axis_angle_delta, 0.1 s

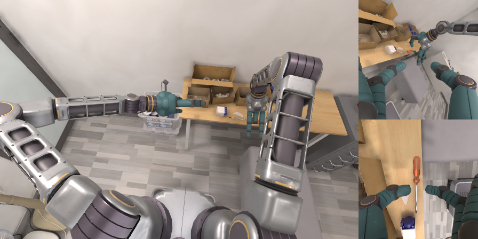R 770 -418 88, -1 -22 -98, -100 4 1, 39, tips 0 -35 208, 37 162 209, 0 32 210, -37 163 208. L 637 -8 342, 35 -87 -34, -43 -48 76, 76, tips 0 54 232, 37 -164 206, 0 -51 235, -37 -164 206. Camera 45 9 1165, 51 6 -86, 12 -99 0

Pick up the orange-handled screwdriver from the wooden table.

right position: 0.6 0.2 -0.7; rotation: 0.27 -0.10 -0.96 1.2; gripper: 3.8; thumb: 0.0 0.0 0.0; index: 0.0 0.4 -0.3; middle: 0.0 0.0 0.0; ring: 0.0 0.2 -0.1
left position: -0.1 -0.3 0.2; rotation: -0.90 0.22 0.38 0.9; gripper: 7.6; thumb: 0.0 0.0 0.0; index: 0.0 0.0 0.0; middle: 0.0 0.0 0.0; ring: 0.0 0.0 0.0
